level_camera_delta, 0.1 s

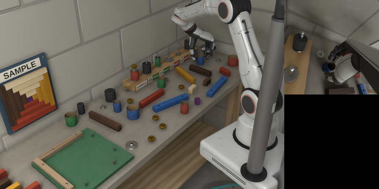R 279 786 1597, 0 100 0, 92 0 39, 50, tips 21 32 177, 34 103 178, 9 103 178, -14 57 94, -30 55 84. Base. Camera 832, -3 54 84, 100 5 0

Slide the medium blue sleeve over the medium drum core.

R500500500500500500490t500505500i500495500m500495500r500500500l500500500
